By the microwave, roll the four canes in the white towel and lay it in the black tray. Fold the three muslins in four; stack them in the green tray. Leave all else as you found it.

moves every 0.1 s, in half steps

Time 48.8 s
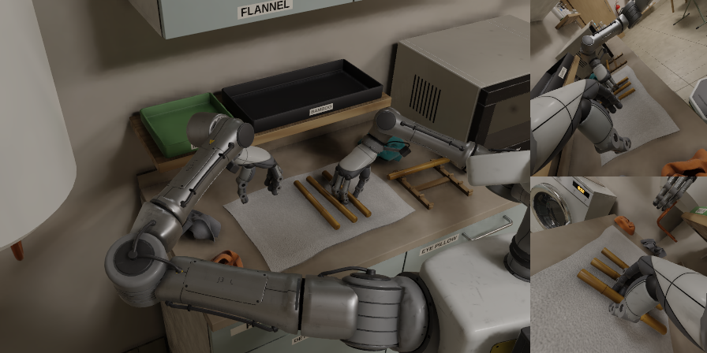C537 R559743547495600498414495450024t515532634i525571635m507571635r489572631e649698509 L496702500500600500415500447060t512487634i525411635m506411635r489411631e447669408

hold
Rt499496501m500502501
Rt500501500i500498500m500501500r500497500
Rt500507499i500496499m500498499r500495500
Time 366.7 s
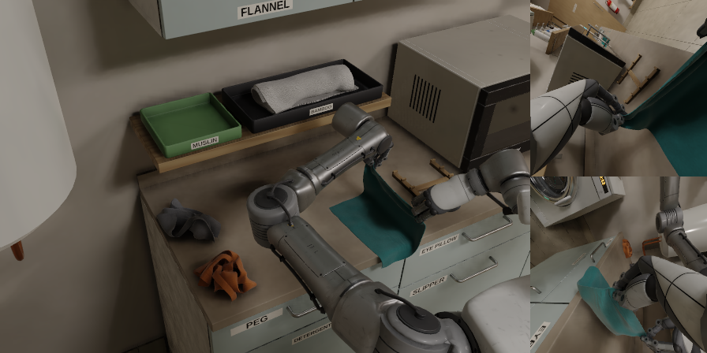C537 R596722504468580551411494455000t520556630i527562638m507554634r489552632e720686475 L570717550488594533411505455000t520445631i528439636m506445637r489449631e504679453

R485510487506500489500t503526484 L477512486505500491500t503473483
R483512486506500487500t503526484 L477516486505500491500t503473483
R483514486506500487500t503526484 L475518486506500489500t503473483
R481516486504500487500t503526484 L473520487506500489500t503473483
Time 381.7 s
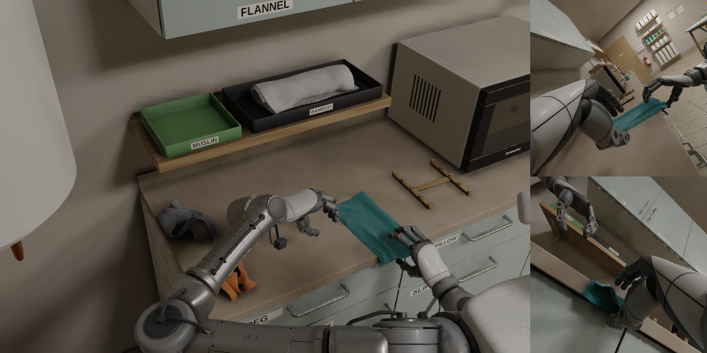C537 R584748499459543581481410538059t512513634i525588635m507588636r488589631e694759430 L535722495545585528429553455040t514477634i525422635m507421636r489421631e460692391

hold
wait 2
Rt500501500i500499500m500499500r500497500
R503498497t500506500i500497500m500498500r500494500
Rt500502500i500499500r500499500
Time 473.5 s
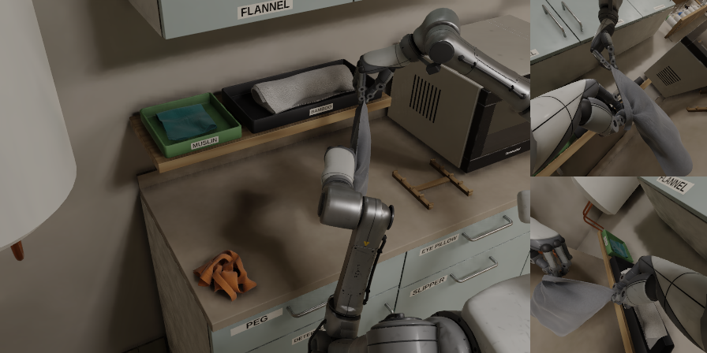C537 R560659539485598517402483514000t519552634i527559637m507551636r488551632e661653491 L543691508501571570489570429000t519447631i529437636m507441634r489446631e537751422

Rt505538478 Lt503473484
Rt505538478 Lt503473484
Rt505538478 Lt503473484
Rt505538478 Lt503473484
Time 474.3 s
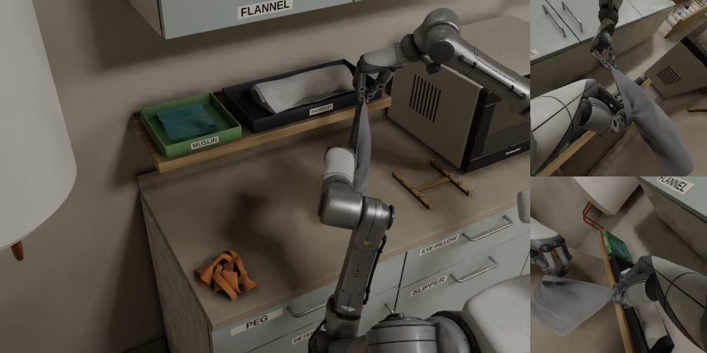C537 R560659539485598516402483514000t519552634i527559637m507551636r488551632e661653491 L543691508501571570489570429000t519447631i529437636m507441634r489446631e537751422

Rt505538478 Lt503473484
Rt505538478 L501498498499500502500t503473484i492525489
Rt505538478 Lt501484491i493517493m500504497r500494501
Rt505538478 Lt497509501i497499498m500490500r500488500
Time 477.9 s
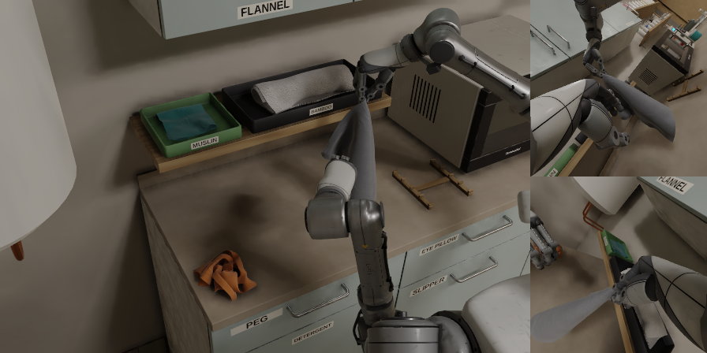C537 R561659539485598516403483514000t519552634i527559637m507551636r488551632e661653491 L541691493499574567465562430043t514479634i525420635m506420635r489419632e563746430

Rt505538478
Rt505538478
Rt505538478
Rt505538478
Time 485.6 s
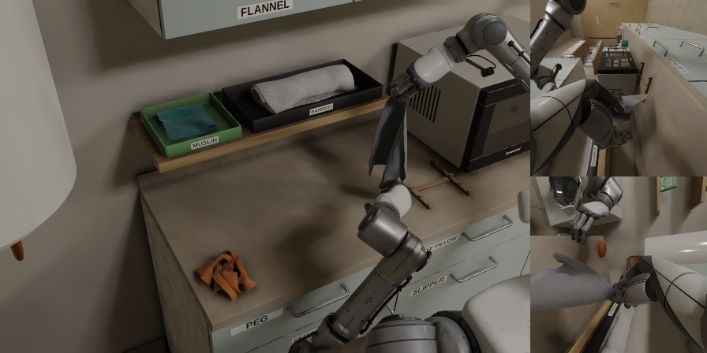C537 R582660545451574546432501427000t519552634i527559637m507552636r488551632e677664492 L567707498472555579415524453036t514475634i525423635m506423635r489422632e523753414

Rt505538478
Rt505538478
Rt505538478
Rt505538478
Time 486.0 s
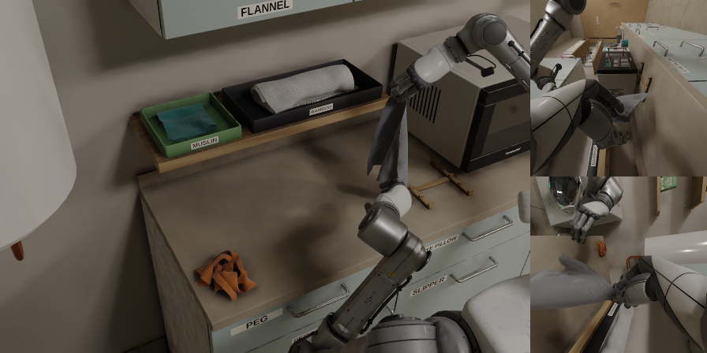C537 R582660545452574546432501427000t519552634i527559637m507552636r488551632e677663492 L567707498472555579415524453036t514475634i525423635m506423635r489422632e523753414

Rt505538478
Rt505538478
Rt505538478
Rt505538478
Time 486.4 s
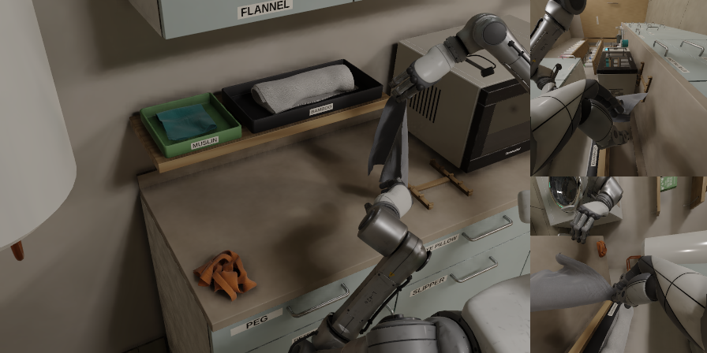C537 R582660545452574546432501427000t519552634i527559637m507552636r488551632e677663492 L567707498472555579415524453036t514475634i525423635m506423635r489422632e523753414

Rt505538478
Rt505538478
Rt505538478
Rt505538478
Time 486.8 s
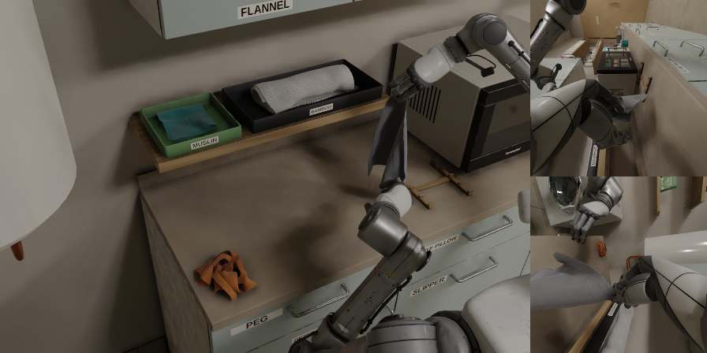C537 R582660545452574546432501427000t519552634i527559637m507552636r488551632e677663492 L567707498472555579415524453036t514475634i525423635m506423635r489422632e523753414

Rt505538478
Rt505538478
Rt505538478
Rt505538478
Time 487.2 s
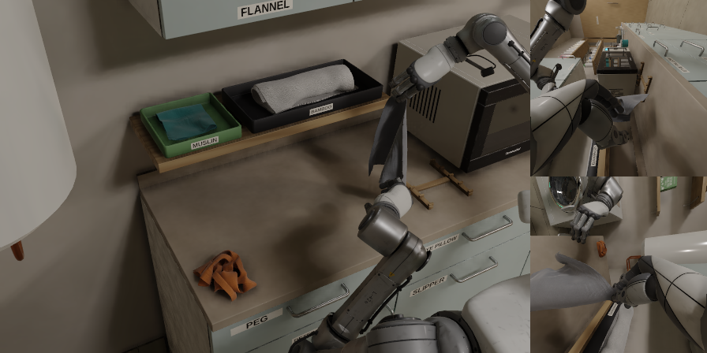C537 R582660545452574546432501427000t519552634i527559637m507552636r488551632e677663492 L567707498472555579415524453036t514475634i525423635m506423635r489422632e523753414

Rt505538478
Rt505538478
Rt505538478
Rt505538478
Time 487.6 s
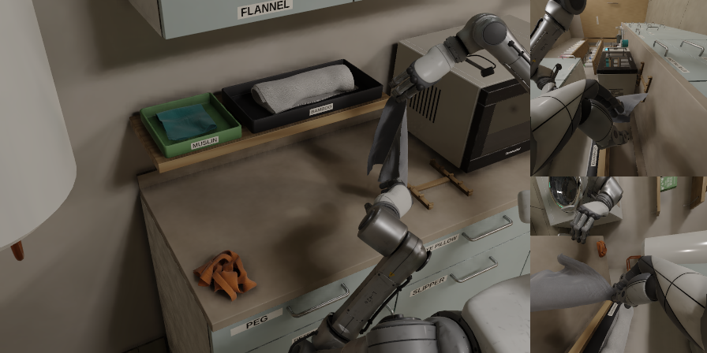C537 R582660545452574546432501427000t519552634i527559637m507552636r488551632e677663492 L567707498472555579415524453036t514475634i525423635m506423635r489422632e523753414

Rt505538478
Rt505538478
Rt505538478
Rt505538478
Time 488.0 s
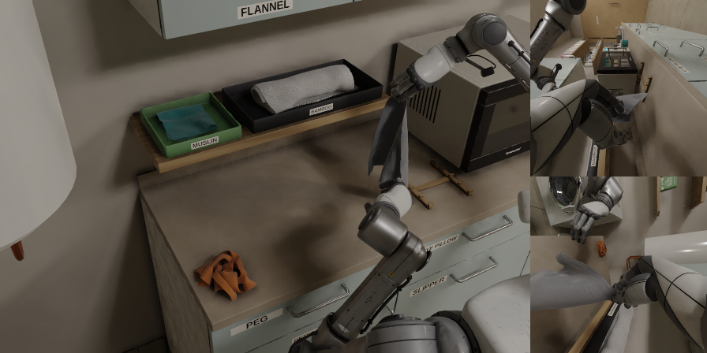C537 R582660545452574546432501427000t519552634i527559637m507552636r488551632e677663492 L567707498472555579415524453036t514475634i525423635m506423635r489422632e523753414

Rt505538478
Rt505538478
Rt505538478
Rt505538478
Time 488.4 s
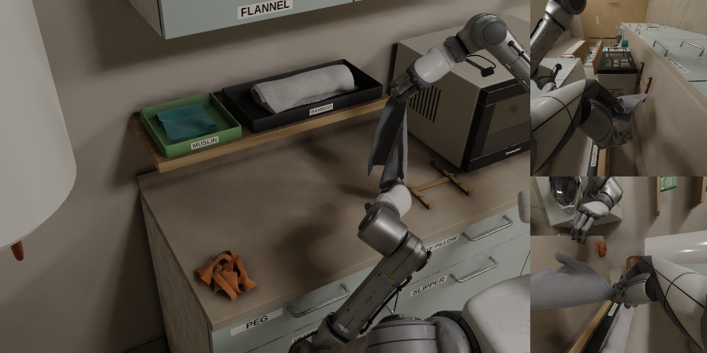C537 R582660545452574546432501427000t519552634i527559637m507552636r488551632e677663492 L567707498472555579415524453036t514475634i525423635m506423635r489422632e523753414

Rt505538478
Rt505538478
Rt505538478
Rt505538478
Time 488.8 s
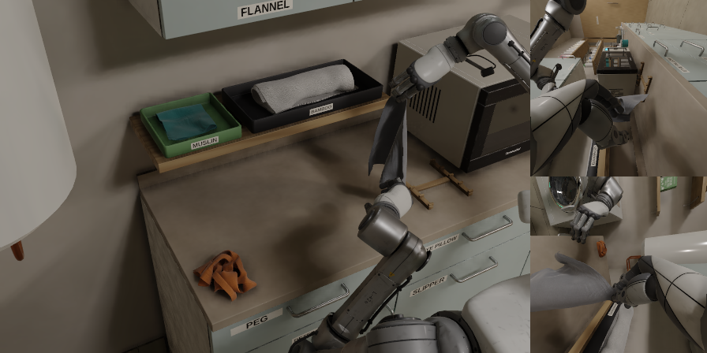C537 R582660545452574546432501427000t519552634i527559637m507552636r488551632e677663492 L567707498472555579415524453036t514475634i525423635m506423635r489422632e523753414

Rt505538478
Rt505538478
Rt505538478
Rt505538478
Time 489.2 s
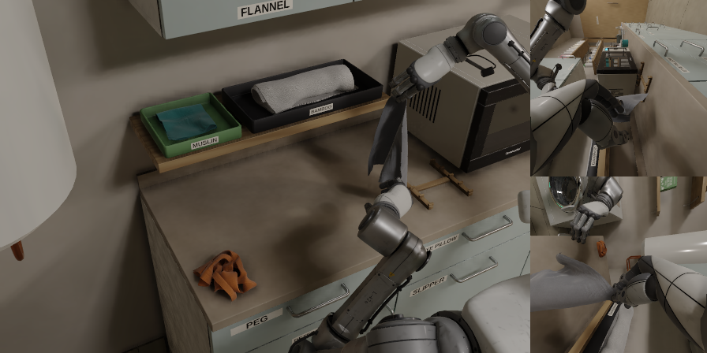C537 R582660545452574546432501427000t519552634i527559637m507552636r488551632e677663492 L567707498472555579415524453036t514475634i525423635m506423635r489422632e523753414

Rt505538478
Rt505538478
Rt505538478
Rt505538478
Rt505538478 L504498499501500503500
Rt505538478 L510498501503500505500t500501500m500499500
Rt505538478 L517496505506500508500
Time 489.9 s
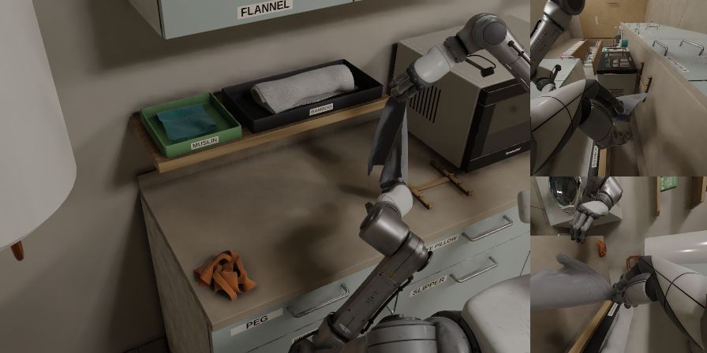C537 R582660545452574546432501427000t519552634i527559637m507552636r488551632e677663492 L567707499471554579415523453036t514475634i525423635m506423635r489422632e523752414

Rt505538478 L524496510507500511500i500499500
Rt505538478 L530494512508500513500
Rt505538478 L536494514510500516500t500501500m500499500r500499500
Rt505538478 L537496516512500516500
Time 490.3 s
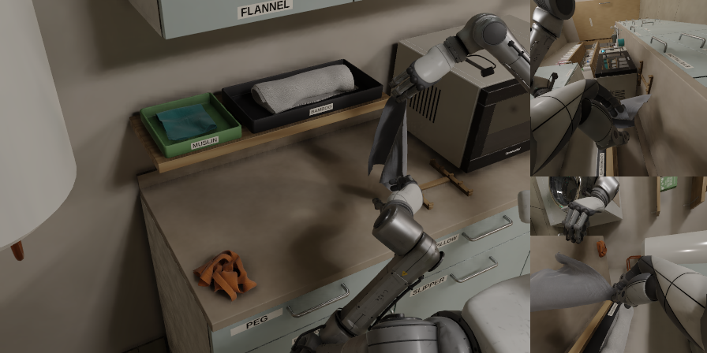C537 R582660545452574546432501427000t519552634i527559637m507552636r488551632e677663492 L573706502466546582413518454038t514476634i525422635m506422635r489422632e526751418

Rt505538478 L537496516512500516500
Rt505538478 L533496515512500516500
Rt505538478 L531498516510500516500
Rt505538478 L529500515508500513500
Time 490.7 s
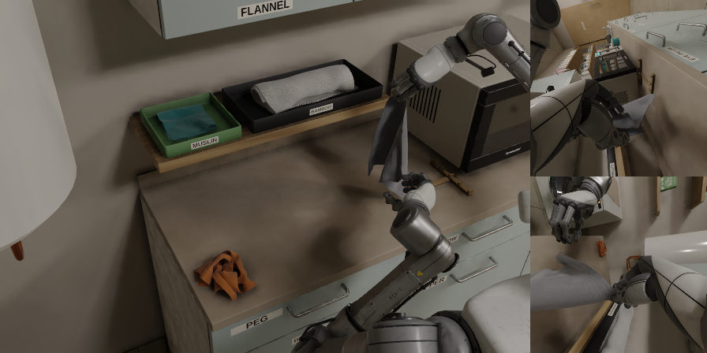C537 R583660545452574546432501427000t519552634i527559637m507552636r488551632e677663492 L580705506461535585412511454039t514477634i525422635m506421635r489421632e529750421

Rt505538478 L526500517508500513500
Rt505538478 L521500519508500513500e496486518
Rt505538478 L519500521508500513500e489482520
Rt505538478 L512500521506500513500
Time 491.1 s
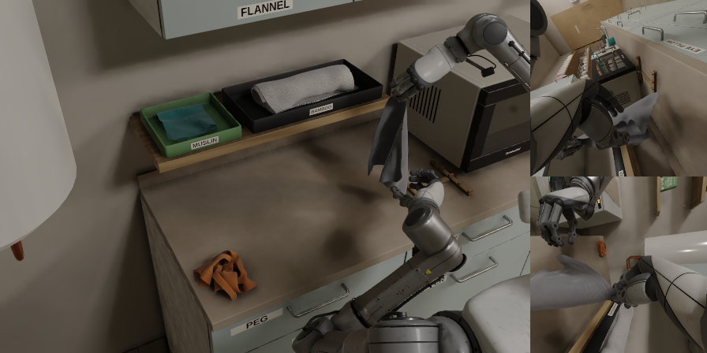C537 R583660545452574546432501427000t519552634i527559637m507552636r488551632e677663492 L585705510457527586411504454039t514477634i525422635m506421635r489421632e530747425

Rt505538478 L507500519505500510500
Rt505538478 L500500519
Rt505538478 L496502518501500503500
Rt505538478 L491502520501500503500
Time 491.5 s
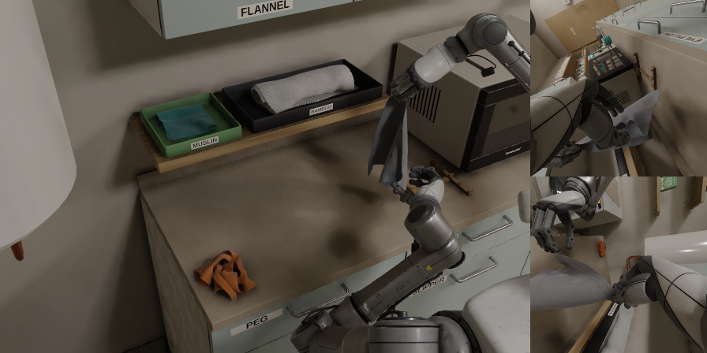C537 R583660545452574546432501427000t519552634i527559637m507552636r488551632e677663492 L586706515456523587411501454039t514477634i525422635m506421635r489421632e529746427

Rt505538478 L489502522
Rt505538478 L489504522501500503500m500501500
Rt505538478 L489504520
Rt505538478 L491504516
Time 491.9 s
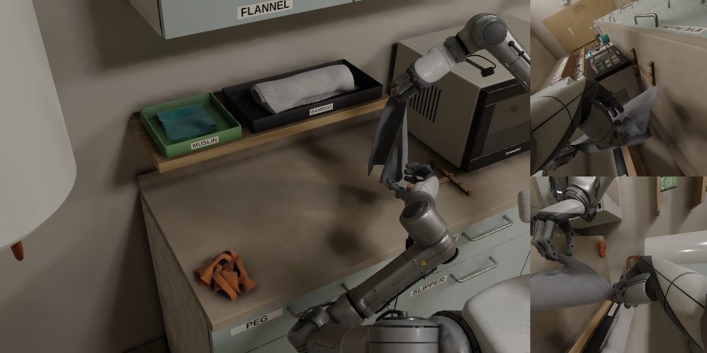C537 R583660545452574546432501427000t519552634i527559637m507552636r488551632e677663492 L584707520455521587411500454039t514477634i525422635m506422635r489421632e527744428

Rt505538478 L495502509
Rt505538478
Rt505538478 L498498499
Rt505538478
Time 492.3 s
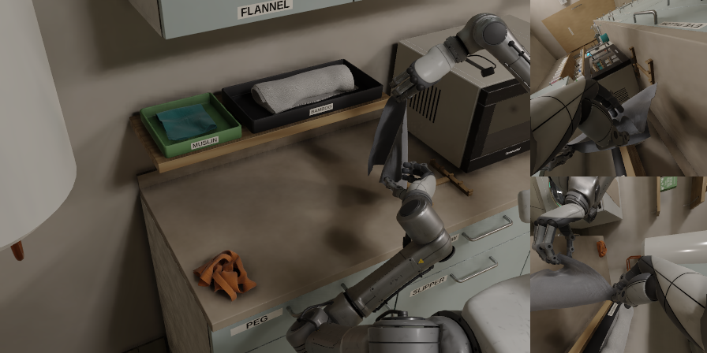C537 R583660545452574546432501427000t519552634i527559637m507552636r488551632e677663492 L583707522455521587411500454038t514477634i525422635m506422635r489421632e527744428

Rt505538478
Rt505538478 Lt500499500i500501500m500501500r500502500
Rt505538478 L500500500t500498500r500503500
Rt505538478 L497500501t501489498i500506499m500503499r500505500
Rt505538478 L497500501t500498500i500502500m500502500r500502500
Rt505538478 L497498501m500501500r500502500
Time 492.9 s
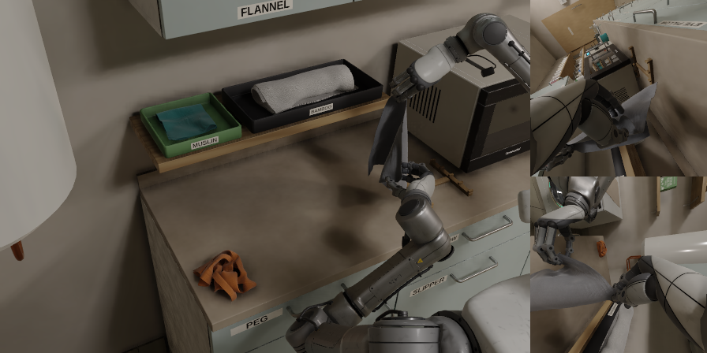C537 R583660545452574546432501427000t519552634i527559637m507552636r488551632e677663492 L582708522455521587411500454029t515470633i525426635m506425635r489425632e526744428

Rt505538478 L497498501t500490498i499506499m500504499
Rt505538478 Lt500502500i500501500m500501500
Rt505538478 Lt500499500i500501500
Rt505538478 Lt500492498i500505499m500503500r500503500
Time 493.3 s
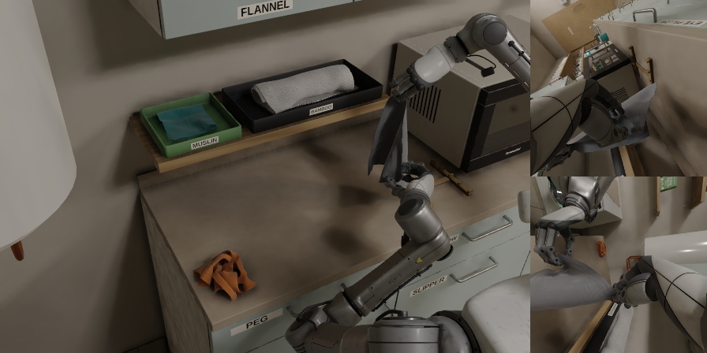C537 R583660545452574546432501427000t519552634i527559637m507552636r488551632e677663492 L582708523455521587411500454027t515470633i525428635m506426635r489426631e526744428

Rt505538478 Lt500500501i500501500m500502500
Rt505538478 L501498496t500498500i500502500m500501500
Rt505538478 Lt500488497i499507498m500504499
Rt505538478 Lt500501501i500500501m500502501r500502500
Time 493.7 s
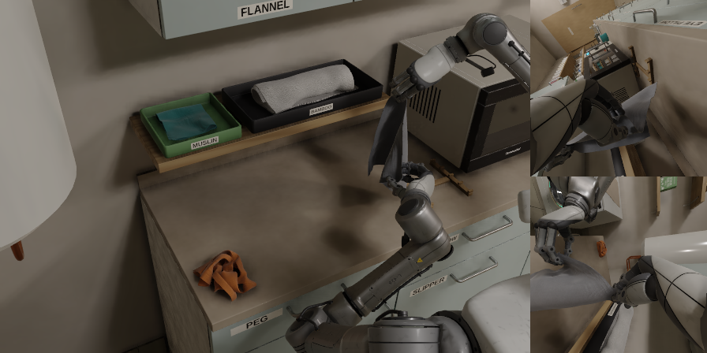C537 R583660545452574546432501427000t519552634i527559637m507552636r488551632e677663492 L582708523455521587411500454019t516465633i524431634m506429635r489429631e526744428

Rt505538478 L499498496t499503501i500498501m500500501r500503500
Rt505538478 Lt499497499i500502500m500502500r500505500
Rt505538478 L500496494t500501501i501501500m500502500r500502500
Rt505538478 L502496494t500498501i501504500m500505500r500504500
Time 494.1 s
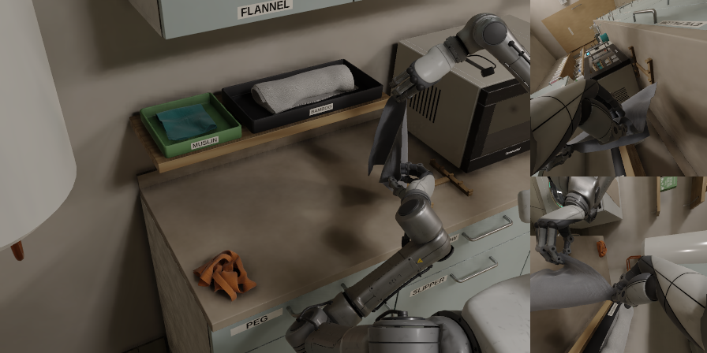C537 R583660545452574546432501427000t519552634i527559637m507552636r488551632e677663492 L582708522455521587411500454015t516463633i524433635m506431635r489433632e526744428

Rt505538478 L502496494t500501502i501502501m500504500r500505500
Rt505538478 L502498494t500497501i500503501m500505500
Rt505538478 Lt501496500i500505500m500505500r500506500
Rt505538478 L499498496t501495500i500506500m500505500r500506500
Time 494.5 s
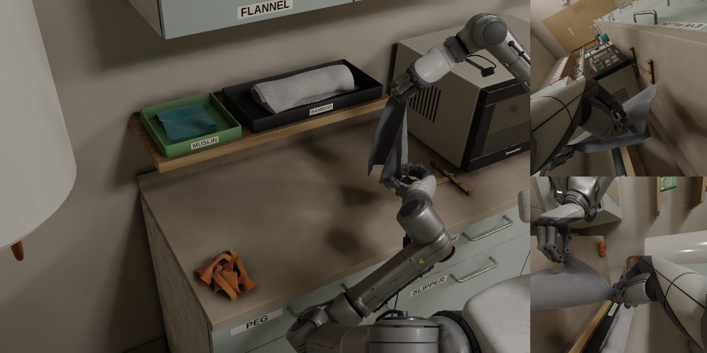C537 R583660545452574546432501427000t519552634i527559637m507552636r488551632e677663492 L583707522455521587411500454010t516462635i525436636m506436635r489438632e527744428

Rt505538478 L499498496t501495500i500506500m500505500r500506500
Rt505538478 Lt501495500i500506500m500505500r500506500
Rt505538478 Lt501495500i500506500m500505500r500506500
Rt505538478 Lt501495500i500507499m500505500
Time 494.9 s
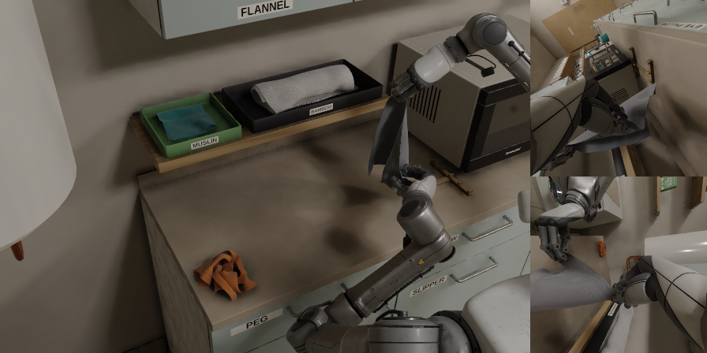C537 R583660545452574546432501427000t519552634i527559637m507552636r488551632e677663492 L583707521455521587411500454000t517457635i526442636m506443635r489445632e527744428

Rt505538478 Lt501493500m500505500
Rt505538478 Lt501489497i498507498m500503499
Rt505538478 Lt503472489i495516494m499509496
Rt505538478 Lt506458478i492524488m499514492
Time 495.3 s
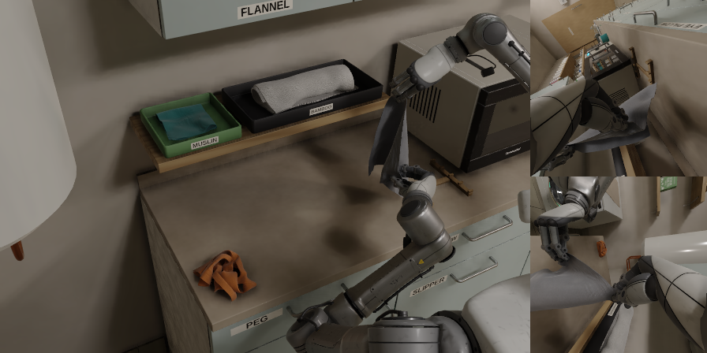C537 R583660545452574546432501427000t519552634i527559637m507552636r488551632e677663492 L583707521455521587411500454000t517457636i526445636m507444637r489448632e527744428

Rt505538478 Lt506454475i491526487m499515492
Rt505538478 Lt506458477
Rt505538478 Lt506458477
Rt505538478 Lt506458477
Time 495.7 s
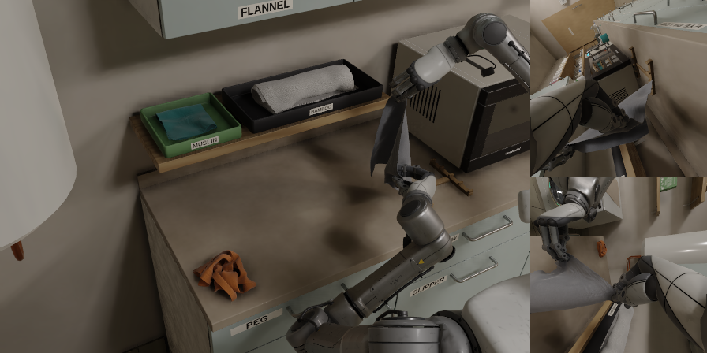C537 R583660545452574546432501427000t519552634i527559637m507552636r488551632e677663492 L583707521455521587411500454000t518453635i527446636m505446636r489448632e527744428

Rt505538478 Lt506458476
Rt505538478 Lt506458476
Rt505538478 Lt506458476
Rt505538478 Lt506458476
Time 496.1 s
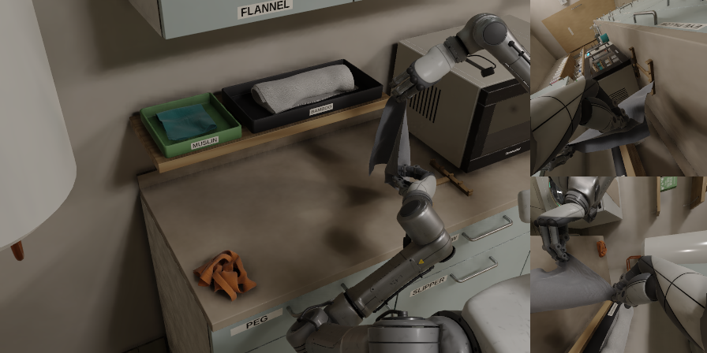C537 R583660545452574546432501427000t519552634i527559637m507552636r488551632e677663492 L583707521455521587411500454000t518453635i527446636m505446636r489448632e527744428

Rt505538478 Lt506458476
Rt505538478 Lt506458476
Rt505538478 Lt506458476
Rt505538478 Lt506458476
